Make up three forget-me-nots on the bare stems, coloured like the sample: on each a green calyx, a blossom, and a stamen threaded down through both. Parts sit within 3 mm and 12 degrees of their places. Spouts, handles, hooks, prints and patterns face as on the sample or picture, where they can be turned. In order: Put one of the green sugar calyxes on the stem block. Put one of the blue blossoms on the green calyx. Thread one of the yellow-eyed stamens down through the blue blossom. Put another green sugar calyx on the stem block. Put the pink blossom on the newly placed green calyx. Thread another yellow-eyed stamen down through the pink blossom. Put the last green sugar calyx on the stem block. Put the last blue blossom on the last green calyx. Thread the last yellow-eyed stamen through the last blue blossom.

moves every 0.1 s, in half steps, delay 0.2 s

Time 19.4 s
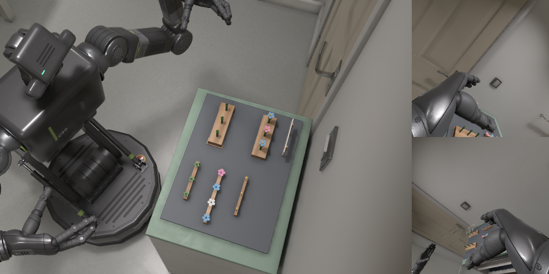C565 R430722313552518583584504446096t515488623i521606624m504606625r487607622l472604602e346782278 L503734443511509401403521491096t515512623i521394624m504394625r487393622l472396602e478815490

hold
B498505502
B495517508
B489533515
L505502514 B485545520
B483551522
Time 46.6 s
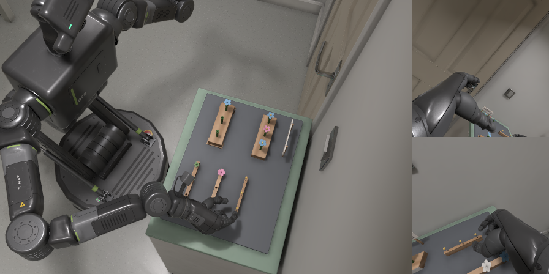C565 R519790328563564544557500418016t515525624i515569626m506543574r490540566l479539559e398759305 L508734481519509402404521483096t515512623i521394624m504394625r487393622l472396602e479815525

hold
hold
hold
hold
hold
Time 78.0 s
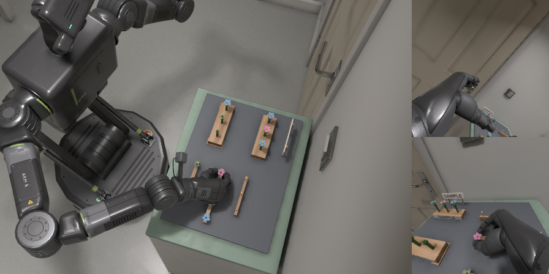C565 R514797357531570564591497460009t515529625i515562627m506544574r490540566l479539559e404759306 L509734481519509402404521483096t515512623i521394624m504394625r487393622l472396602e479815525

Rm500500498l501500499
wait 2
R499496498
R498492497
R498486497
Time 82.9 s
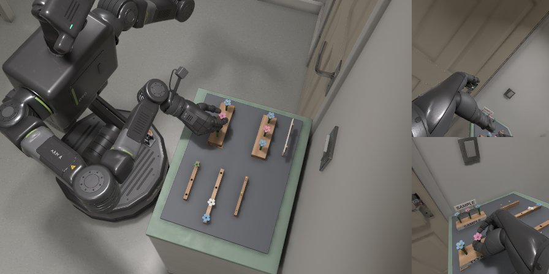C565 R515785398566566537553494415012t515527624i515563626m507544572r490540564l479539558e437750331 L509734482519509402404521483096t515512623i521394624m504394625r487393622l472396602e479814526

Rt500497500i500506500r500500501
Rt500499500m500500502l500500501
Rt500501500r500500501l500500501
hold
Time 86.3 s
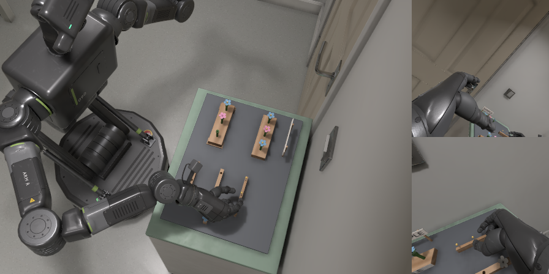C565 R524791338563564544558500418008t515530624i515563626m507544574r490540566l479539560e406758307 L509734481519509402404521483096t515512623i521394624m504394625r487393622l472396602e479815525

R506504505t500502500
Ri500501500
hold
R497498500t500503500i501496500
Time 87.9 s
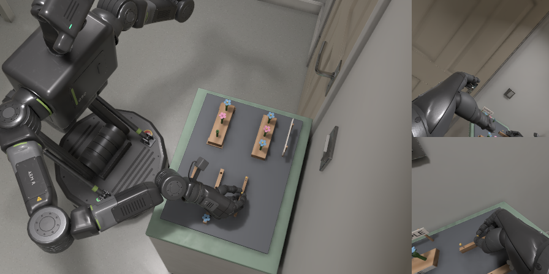C565 R527793340563564544558500418000t515537624i516555625m506544571r490541564l478540557e410759309 L509735481519509402404521483096t515512623i521394624m504394625r487393622l472396602e479815525

R497484500i500498499
R497474500
R497466500
R498458501e500470503
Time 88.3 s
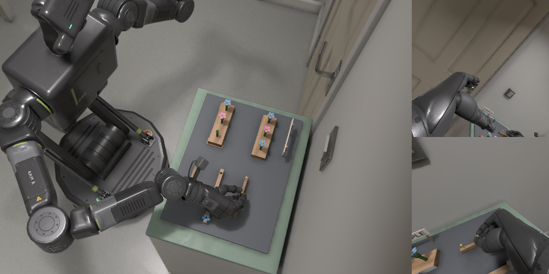C565 R527792340563564544558500418000t515537624i516555625m506544571r490541563l478540557e410759309 L509735481519509402404521483096t515512623i521394624m504394625r487393622l472396602e479815525

R497452507
R497454524496500505500
R497462544489498515500
R496470567482496523500
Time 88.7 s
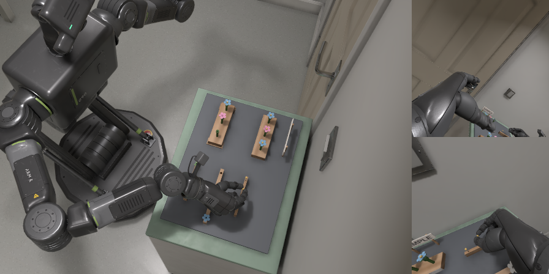C565 R527784341563564544558500418000t515537624i516555625m506544571r490541563l478540557e410754309 L509735481519509402404521483096t515512623i521394624m504394625r487393622l472396602e479815525

R496474584478494528500
R498478597478494528500
R498480604477494529500
R497484603478496528500
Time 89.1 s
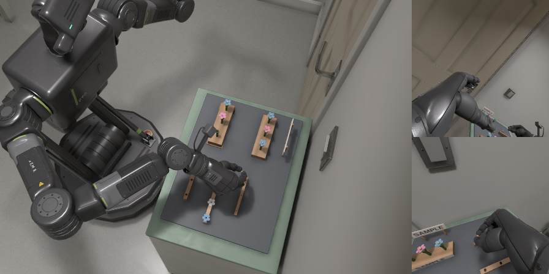C565 R527779354551577537560499420000t515537624i516555625m506544571r490541563l478540557e417745315 L509734481519509402404521483096t515512623i521394624m504394625r487393622l472396602e479815526

R497484596478496528500
R497486588478496528500
R498488587477494529500
R498490587477494529500
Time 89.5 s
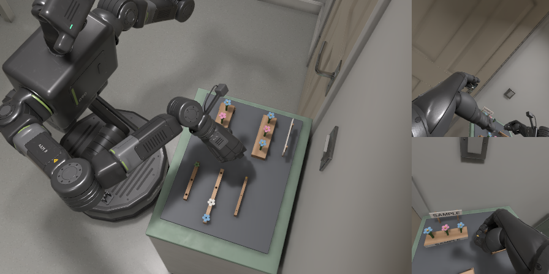C565 R526777373534590526562499422000t515537624i516555625m506544571r490541563l478540557e429735329 L509735482519509402404521483096t515512623i521394624m504394625r487393622l472396602e479815526

R499490584480496527500
R497492568484496522500e541492581
R496494550489498515500e532506558
R496496525494498509500e522510534
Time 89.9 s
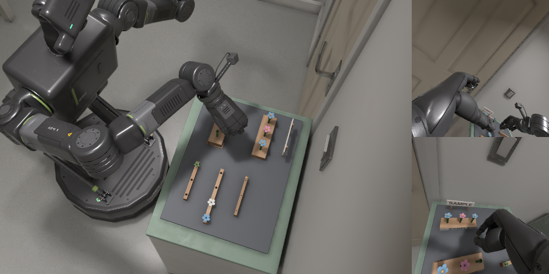C565 R525776389516598513565500424000t515537624i516555625m506544571r490541563l478540557e440729347 L509735482519509402404521483096t515512623i521394624m504394625r487393622l472396602e479814526

R497498510e510508515
hold
hold
hold
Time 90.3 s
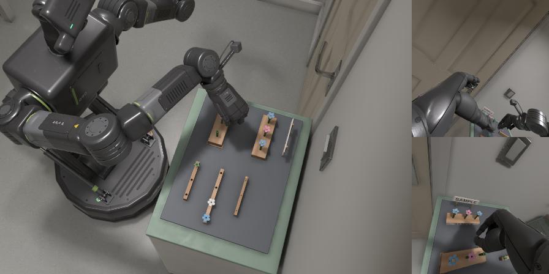C565 R525775394510599509566500425000t515537624i516555625m506544571r490541563l478540557e444730354 L508735481519509402404521483096t515512623i521394624m504394625r487393622l472396602e479814526

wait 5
R498498497
hold
hold
hold
R494496499505500494500
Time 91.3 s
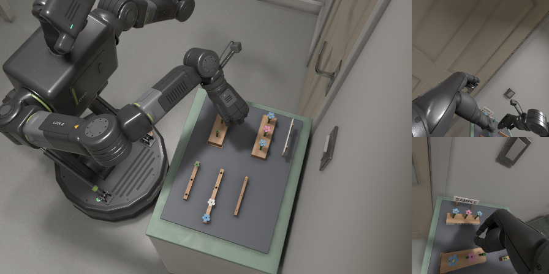C565 R525775394510599509566500425000t515537624i516555625m506544571r490541563l478540557e444730354 L509735482519509402404521483096t515512623i521394624m504394625r487393622l472396602e479814526

R490494500511500487500
R483492500518500480500
R478492501524500475500
R477494502527500473500
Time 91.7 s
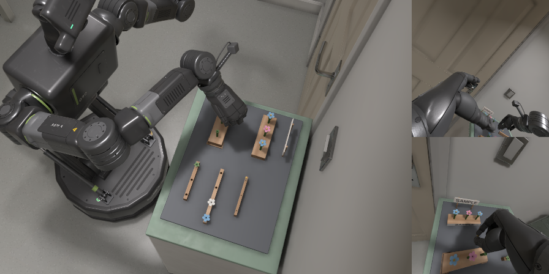C565 R524775394515598514566500425000t515537624i516555625m506544571r490541563l478540557e443730352 L509735482519509402404521483096t515512623i521394624m504394625r487393622l472396602e479814526

R477494502528500470500
R475496503528500470500
R475496503529500472500
R475496503527500473500
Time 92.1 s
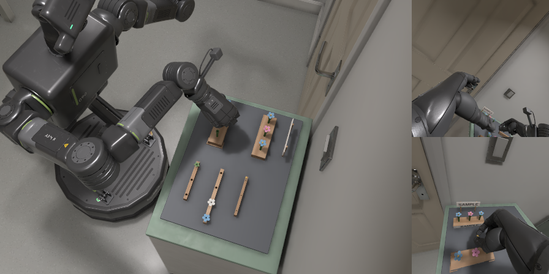C565 R521774395533590530566501425000t515537624i516555625m506544571r490541563l478540557e438732340 L508734481519509402404521483096t515512623i521394624m504394625r487393622l472396602e479814526

R476498505527500473500
R476500505526500471500
R480502502526500474500
R484504502520500480500
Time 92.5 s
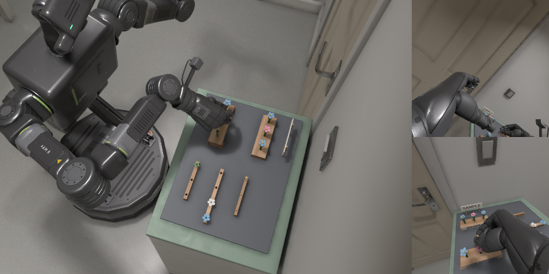C565 R517773397548575545566503425000t515537624i516555625m506544571r490541563l478540557e432737330 L508734482519509402404521483096t515512623i521394624m504394625r487393622l472396602e479814526

R488508501513500488500
R493510500
R497512500
R497512500
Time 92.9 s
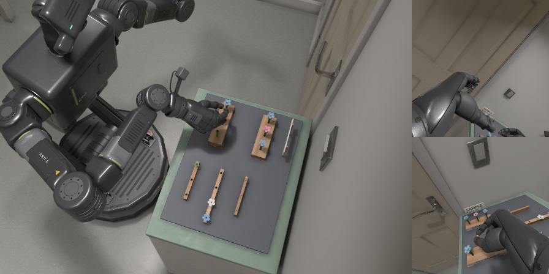C565 R515774397556563553566504425000t515537624i516555625m506544571r490541563l478540557e429744324 L508734481519509402404521483096t515512623i521394624m504394625r487393622l472396602e479814526

R497512500
R497512500
R499516498
R497522500
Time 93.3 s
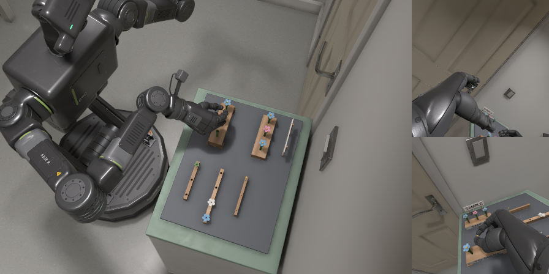C565 R515776397556563553567504425000t515537624i516555625m506544571r490541563l478540557e429746324 L509735482519509402404521483096t515512623i521394624m504394625r487393622l472396602e479815526

R497526500
R497524500499500498500
R499520498
R499512498
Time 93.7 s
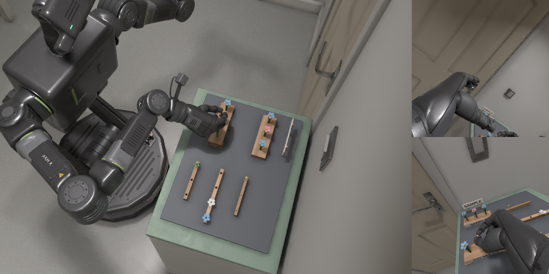C565 R515781398556563553567504425000t515537624i516555625m506544571r490541563l478540557e430748324 L509735482519509402404521483096t515512623i521394624m504394625r487393622l472396602e479814526

Ri500499500
Rt500501500
R497498500t500499500i500501500
Rt500498500i500501500
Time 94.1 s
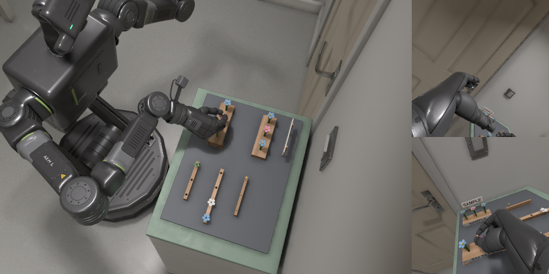C565 R515783397557563553567503425000t515537624i516555625m506544571r490541563l478540557e430750324 L509734481519509402404521483096t515512623i521394624m504394625r487393622l472396602e479814526

Rt500498500i500502500
Rt500497500i499503500
Rt500497500i499504500m500500501r500500501l500500501
Rm500500502r500500502
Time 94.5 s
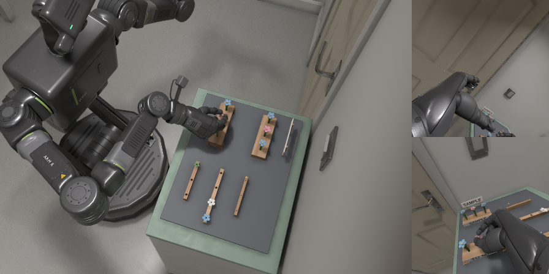C565 R515783398557563553567503425000t515535624i516557625m506544571r490541563l478540557e430750324 L509734482519509402404521483096t515512623i521394624m504394625r487393622l472396602e479814526

Ri500503500m500500502
Rm500500502r500500502l500500501
hold
hold
R494490495l501499501
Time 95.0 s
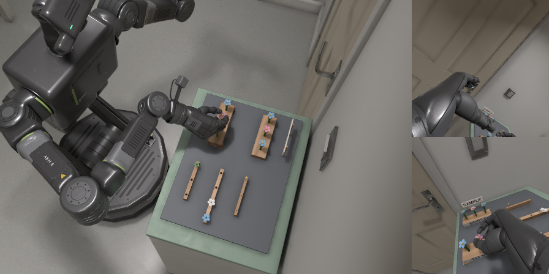C565 R515783398557563553567503425004t515533624i516561625m506544574r490541566l478540559e430750324 L509734482519509402404521483096t515512623i521394624m504394625r487393622l472396602e479814526

R486484488t500497500i499503500
R477478475t500493500i499506500
R468482462498502501500t500494500e464480477
R456492443496506501500
R449504428494508502500
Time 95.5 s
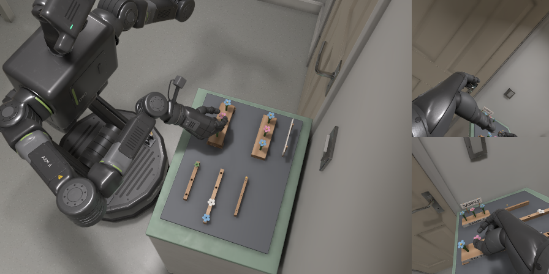C565 R513781396557563553567503425008t515530624i515563625m506544574r490541566l479539560e428749322 L509735482519509402404521483096t515512623i521394624m504394625r487393622l472396602e479814526

R443516417494508502500
R444520415494508502500
R443528413491508501500
R445532416491508501500
